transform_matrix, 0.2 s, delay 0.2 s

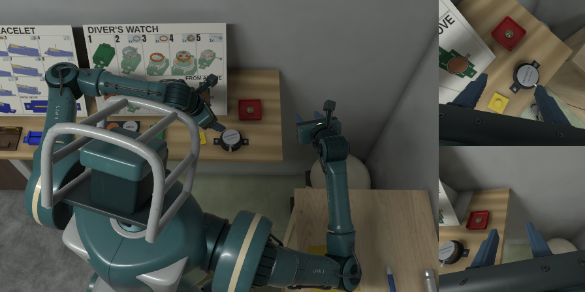R 540 -228 992, 70 44 -57, 53 -85 0, 45. L 461 29 970, 39 -27 -88, -64 -77 -4, 79. Base. Camera -189 -284 2088, 44 20 -87, 37 -93 -3
right matrix: 0.485 0.530 0.695 0.540 0.301 -0.848 0.437 -0.228 0.821 -0.003 -0.571 0.992; gripper: 0.045
left matrix: 0.667 -0.638 0.386 0.461 -0.577 -0.769 -0.275 0.029 0.472 -0.039 -0.881 0.970; gripper: 0.079
base: 0.000 0.000 0.000

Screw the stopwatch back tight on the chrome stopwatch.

right matrix: 0.486 0.530 0.695 0.540 0.301 -0.848 0.436 -0.228 0.821 -0.003 -0.571 0.992
left matrix: 0.646 -0.541 0.539 0.461 -0.425 -0.841 -0.335 0.050 0.634 -0.013 -0.773 0.992
